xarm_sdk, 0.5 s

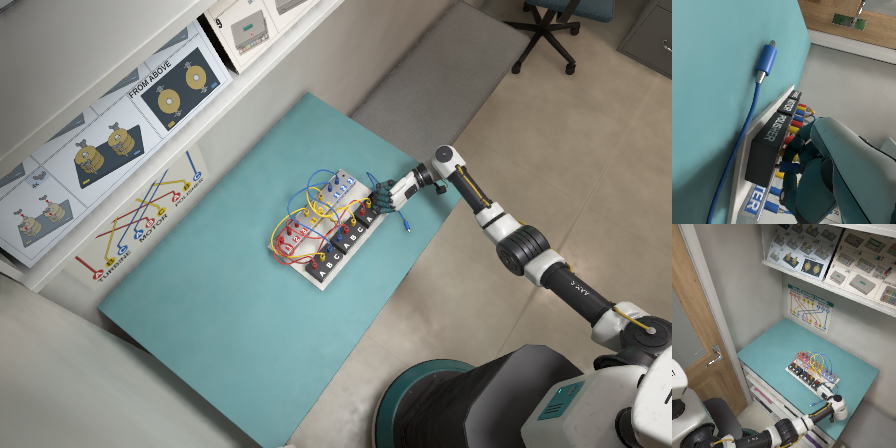R 694 -190 50, 79 42 -45, -46 89 2, 0, tips 10 39 103, 19 58 107, 6 45 62, -11 43 56, -22 42 51. Base. Camera 371 375 1272, 25 -32 -91, -72 -69 5
arm.set_servo_cartesian([693.7, -190.5, 49.9, 177.8, 63.2, -154.4])
arm.set_gripper_position(0)
arm.move_thumb(10.0, 38.5, 103.2)
arm.move_index(19.0, 57.6, 106.7)
arm.move_middle(6.0, 45.4, 62.3)
arm.move_ring(-10.6, 43.0, 55.8)
arm.move_little(-22.3, 41.7, 50.6)
base.move(0.0, 0.0, 0.0)

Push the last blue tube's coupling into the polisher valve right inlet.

arm.set_servo_cartesian([695.5, -192.6, 51.8, 177.9, 62.9, -154.4])
arm.move_thumb(17.9, 42.8, 102.8)
arm.move_index(20.0, 50.9, 104.7)
arm.move_middle(6.0, 45.4, 62.0)
arm.move_ring(-10.8, 43.0, 55.6)
arm.move_little(-22.0, 41.7, 50.2)
